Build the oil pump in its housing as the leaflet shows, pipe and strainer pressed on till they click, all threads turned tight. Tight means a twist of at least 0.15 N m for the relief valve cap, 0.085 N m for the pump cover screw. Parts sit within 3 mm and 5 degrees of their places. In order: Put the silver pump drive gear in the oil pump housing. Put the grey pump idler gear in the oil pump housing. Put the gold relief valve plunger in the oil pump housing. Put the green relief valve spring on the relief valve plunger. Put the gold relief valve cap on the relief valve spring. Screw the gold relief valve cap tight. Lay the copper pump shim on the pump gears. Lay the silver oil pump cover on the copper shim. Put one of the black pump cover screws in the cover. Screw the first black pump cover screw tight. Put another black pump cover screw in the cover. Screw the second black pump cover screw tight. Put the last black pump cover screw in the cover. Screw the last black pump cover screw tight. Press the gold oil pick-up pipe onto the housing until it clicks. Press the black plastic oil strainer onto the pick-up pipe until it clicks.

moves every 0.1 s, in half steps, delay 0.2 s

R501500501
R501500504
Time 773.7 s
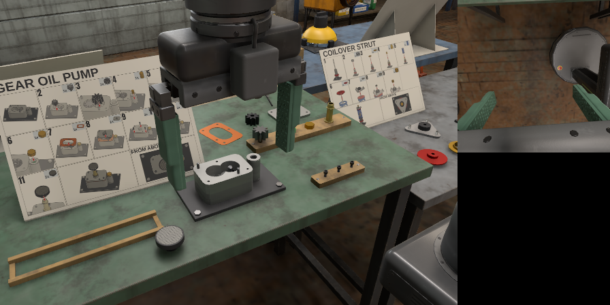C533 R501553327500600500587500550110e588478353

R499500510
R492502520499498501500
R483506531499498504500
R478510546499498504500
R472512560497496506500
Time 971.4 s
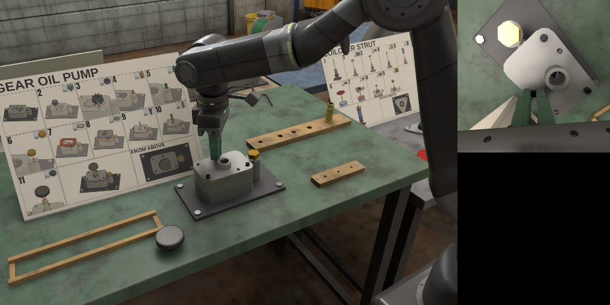C533 R490620433500600500482500402008e559522385

hold
R501498499500492500500
R501498499500450500500
R503498500500406500500
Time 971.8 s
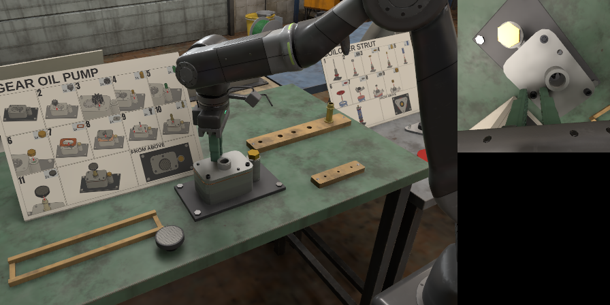C533 R490620433500600500485500401017e559522385

R503498500500386500500
R503498500500382500500
R503498500500380500500
R503498500499378501500
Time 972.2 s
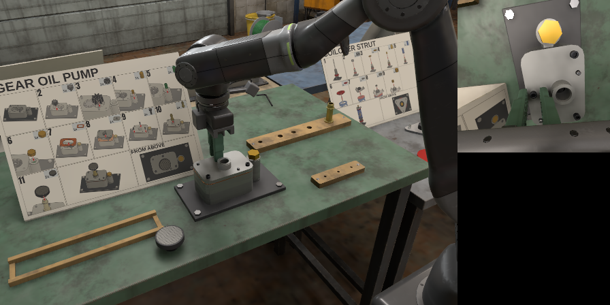C533 R490620433501600500558500419017e559522385

R501498499499380501500
R501498499500380500500
R503498497500380500500
R504498499500380500500
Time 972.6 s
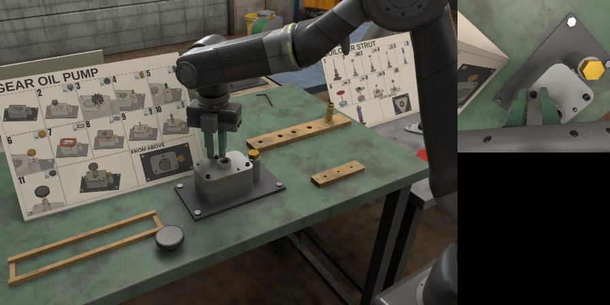C533 R490620433500600500600500495017e559522385

R503498500500380500500
R503498500500380500500
R503498500500380500500
R503498500500380500500
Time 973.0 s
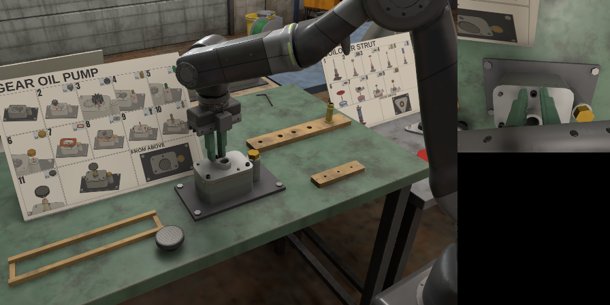C533 R490620433500600500567500575017e559522384

R503498500500380500500
R501498499500380500500
R501498499500382500500
R501498499500382500500
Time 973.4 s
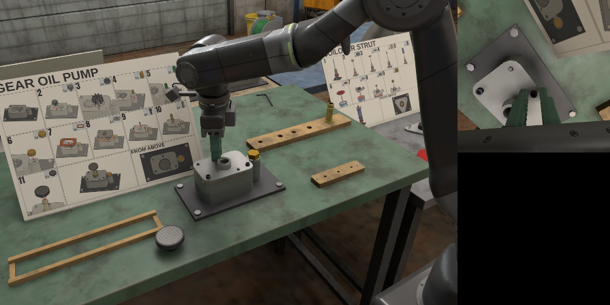C533 R490620433500600500484500599017e559522384

R503498500500380500500
R503498500500380500500
R503498500500380500500
R503498500500380500500
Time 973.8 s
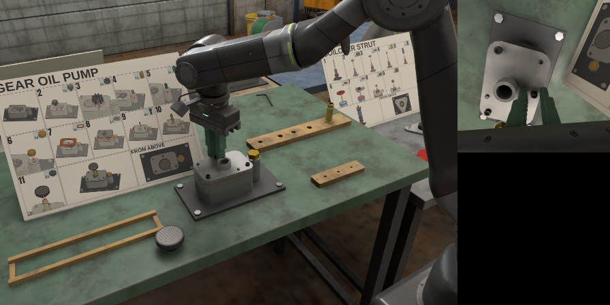C533 R490620433500600500413500550017e559522385

R503498500500380500500
R503498500500380500500
R501498499500380500500
R501498499500388500483
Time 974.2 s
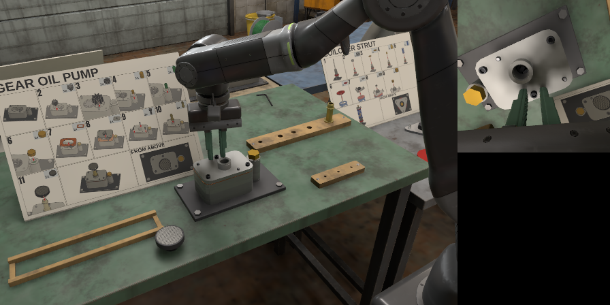C533 R490620433501600500407501464017e559522385

R503498500500430500500
R504498499500474500500
hold
R504498499500508500500
